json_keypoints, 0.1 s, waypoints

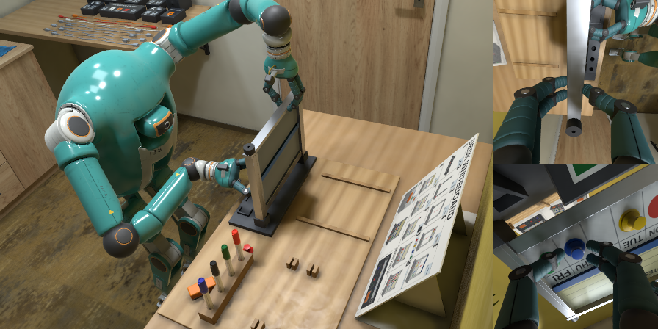R 544 -41 111, 99 14 5, -15 91 39, 32, tips 0 -25 145, 12 24 146, -12 24 146. L 564 80 285, 1 1 -100, -100 0 -1, 17, tips 0 17 144, 12 -18 146, -12 -18 146. Base. Camera 1059 -836 980, -44 62 -65, 87 48 -14
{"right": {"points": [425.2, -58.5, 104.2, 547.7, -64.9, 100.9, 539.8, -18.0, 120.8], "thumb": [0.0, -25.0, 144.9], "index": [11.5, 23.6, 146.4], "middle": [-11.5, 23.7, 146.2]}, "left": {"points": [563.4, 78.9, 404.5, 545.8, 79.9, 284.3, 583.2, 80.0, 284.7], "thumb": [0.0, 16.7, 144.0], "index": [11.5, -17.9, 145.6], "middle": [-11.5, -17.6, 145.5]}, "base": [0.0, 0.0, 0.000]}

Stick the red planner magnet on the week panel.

{"right": {"points": [415.6, -58.8, 104.6, 538.1, -65.0, 99.8, 530.5, -18.5, 119.8], "thumb": [0.0, -25.1, 144.9], "index": [11.5, 23.7, 146.3], "middle": [-11.5, 23.8, 146.2]}, "left": {"points": [566.5, 78.9, 398.1, 554.0, 80.1, 278.2, 576.6, 80.1, 278.0], "thumb": [0.0, -10.4, 130.0], "index": [11.5, 6.0, 135.6], "middle": [-11.5, 5.0, 136.1]}, "base": [0.2, 0.0, 0.000]}
